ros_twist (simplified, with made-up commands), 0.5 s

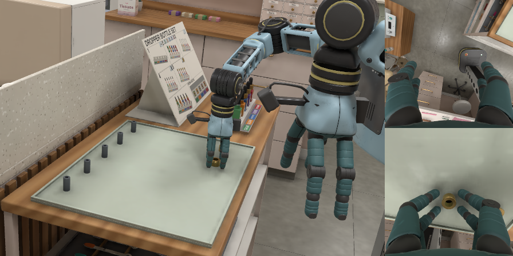R 385 -227 883, 0 0 -100, -8 -100 0, 32, tips 19 -24 131, 19 24 131, -19 24 131, -19 -24 131. L 357 404 1162, 0 0 -100, 0 -100 0, 112, tips 19 66 131, 19 -66 131, -19 -66 131, -19 66 131. Base. Camera 585 973 1459, -10 -92 -38, -99 6 10

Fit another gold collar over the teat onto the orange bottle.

right_twist: {linear: {x: 0.000, y: 0.000, z: 0.000}, angular: {x: 0.00, y: 0.00, z: 0.00}}
right_gripper: {position: 0.000}
right_thumb: {thumb_x: 0.000, thumb_y: 0.041, thumb_z: -0.004}
right_index: {index_x: 0.000, index_y: -0.040, index_z: -0.007}
right_middle: {middle_x: 0.000, middle_y: -0.041, middle_z: -0.007}
right_ring: {ring_x: 0.000, ring_y: 0.041, ring_z: -0.007}
left_twist: {linear: {x: 0.000, y: 0.000, z: 0.000}, angular: {x: 0.00, y: 0.00, z: 0.00}}
left_gripper: {position: 0.112}
left_thumb: {thumb_x: 0.000, thumb_y: 0.000, thumb_z: 0.000}
left_index: {index_x: 0.000, index_y: 0.000, index_z: 0.000}
left_middle: {middle_x: 0.000, middle_y: 0.000, middle_z: 0.000}
left_ring: {ring_x: 0.000, ring_y: 0.000, ring_z: 0.000}
cmd_vel: {linear: {x: 0.000, y: 0.000}, angular: {z: 0.000}}
